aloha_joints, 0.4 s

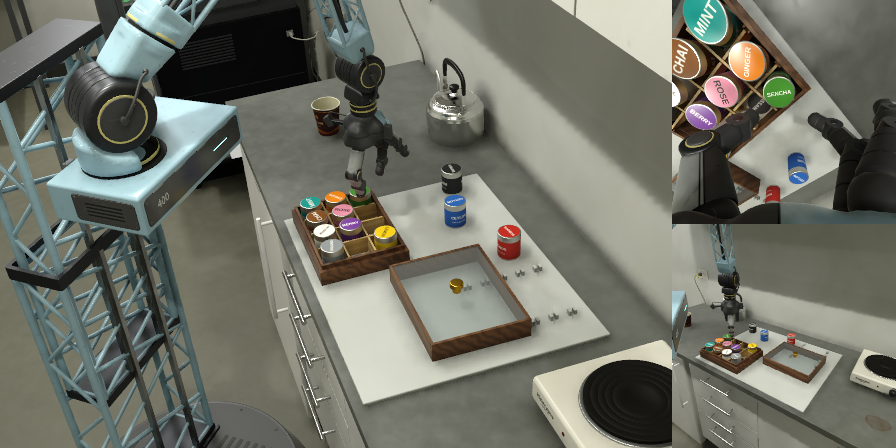R joints -56 45 3 121 -1 13 -25, 343 464 118, -1 3 -100, 11 99 3, 67, tips 0 -46 176, 30 117 163, 0 44 178, -30 118 163. Torso joints 715. Base. Camera 1079 -1109 1204, -39 72 -57, 91 41 -10
[-0.969, 0.782, 0.046, 2.111, -0.024, 0.227, -0.437, 0.44, 0.000, -0.046, 0.176, 0.030, 0.117, 0.163, 0.000, 0.044, 0.178, -0.030, 0.118, 0.163, 0.715, 0.000, 0.000, 0.000]

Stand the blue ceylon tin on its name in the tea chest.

[-0.868, 0.824, 0.037, 1.960, 0.002, 0.330, -0.520, 0.44, 0.000, -0.046, 0.176, 0.030, 0.124, 0.158, 0.000, 0.045, 0.178, -0.030, 0.124, 0.158, 0.715, 0.000, 0.000, 0.000]
